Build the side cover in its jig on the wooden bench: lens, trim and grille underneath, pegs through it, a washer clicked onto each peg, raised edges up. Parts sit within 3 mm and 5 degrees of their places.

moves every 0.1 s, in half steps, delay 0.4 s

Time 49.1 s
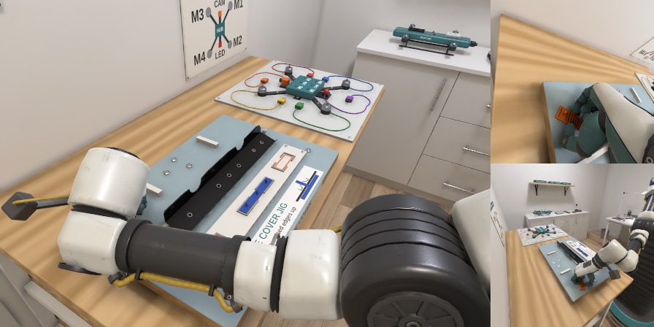C538 R449609340496600498465500594010t517528606i518563607m506544573r490541565l479539559e533553285

R589464554502482499500t500505498m500500497r500500497l501501498
R593478559502478499500
R593486559504476500500m500500497r500501497l500500498
R593488559504476500500
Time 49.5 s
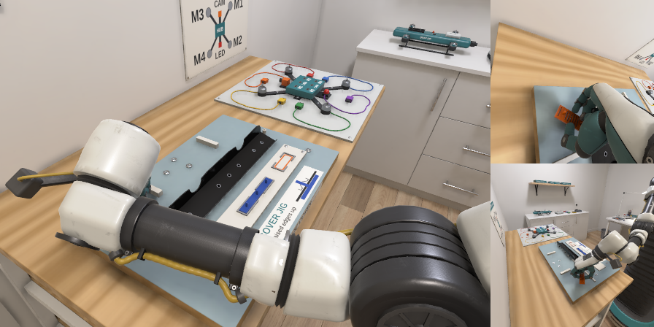C538 R456599345496600499460499592010t518529607i518563608m506544569r490540562l479540556e539560286

R595488558504476500500m500500497r500501497l500500498
R596488560504474500500
R598494559504474500500
R595498558503474501500m500501498r499501499l500501499
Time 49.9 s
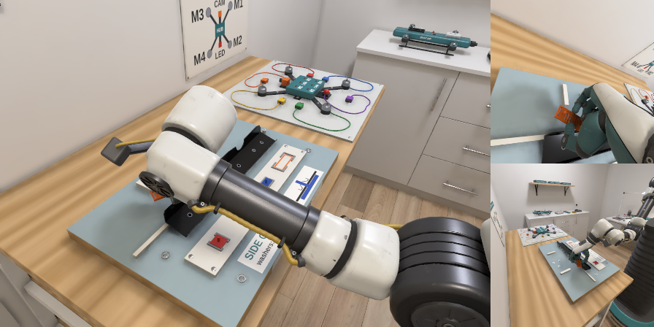C538 R474596357496600501446497584010t518529607i518563608m507544566r490541558l479540553e555569294

R595502558503474501500
R595502558503474503500
R595504558503476503500
R595506558503478503500
